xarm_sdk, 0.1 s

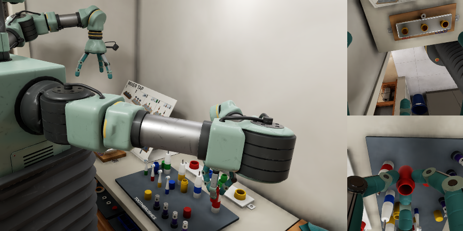R 380 -422 117, 1 0 -100, -64 77 -1, 20, tips 0 -17 146, 16 9 146, -15 9 146. L 576 270 338, 0 0 -100, 0 -100 0, 142, tips 0 82 147, 71 -41 147, -71 -41 147. Base. Camera -285 -644 593, 81 47 -34, 52 -85 7
right.set_servo_cartesian([380.1, -421.7, 116.6, -179.7, 0.5, -140.2])
right.set_gripper_position(119)
right.move_thumb(0.0, -17.5, 146.1)
right.move_index(16.3, 9.0, 145.8)
right.move_middle(-15.0, 9.3, 146.1)
left.set_servo_cartesian([575.7, 270.2, 338.0, -180.0, 0.1, 0.0])
left.set_gripper_position(850)
left.move_thumb(0.0, 82.0, 146.6)
left.move_index(71.1, -41.0, 146.5)
left.move_middle(-71.1, -41.0, 146.5)
base.move(0.0, 0.0, 0.0)

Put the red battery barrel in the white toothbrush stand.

right.set_servo_cartesian([411.4, -397.1, 167.1, -179.9, 0.4, -140.1])
right.set_gripper_position(27)
right.move_thumb(0.0, -8.4, 142.0)
right.move_index(5.4, 3.0, 140.8)
right.move_middle(-5.0, 2.3, 140.1)
left.set_servo_cartesian([576.0, 270.3, 337.8, -180.1, 0.1, 0.0])
base.move(0.2, 0.2, 0.0)
